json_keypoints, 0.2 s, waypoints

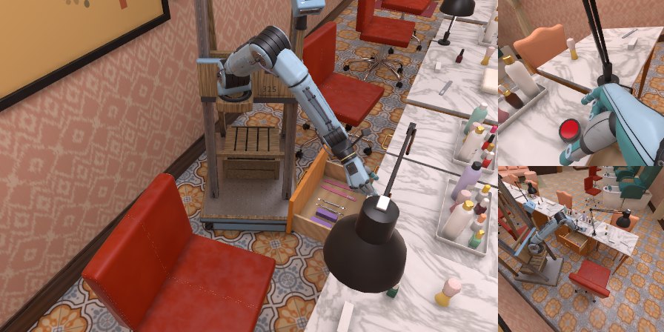R 742 467 293, 8 74 -67, 99 -11 -1, 63, tips 15 -8 124, 15 95 126, 6 44 75, -10 40 66, -21 39 60. Camera 1592 71 1201, -72 -4 -69, -4 100 -1
{"arm": {"points": [732.3, 378.6, 373.8, 700.9, 471.8, 293.6, 783.0, 462.4, 293.1], "thumb": [15.2, -8.3, 124.2], "index": [15.3, 95.1, 125.5], "middle": [6.1, 43.7, 74.8], "ring": [-9.8, 40.4, 66.4], "little": [-21.3, 39.2, 59.9]}}

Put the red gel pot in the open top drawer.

{"arm": {"points": [736.7, 395.7, 353.8, 711.3, 488.2, 273.5, 781.5, 480.2, 273.1], "thumb": [15.2, 3.0, 124.3], "index": [15.3, 90.3, 125.4], "middle": [6.1, 43.7, 74.6], "ring": [-9.9, 40.6, 66.0], "little": [-21.1, 39.1, 59.8]}}
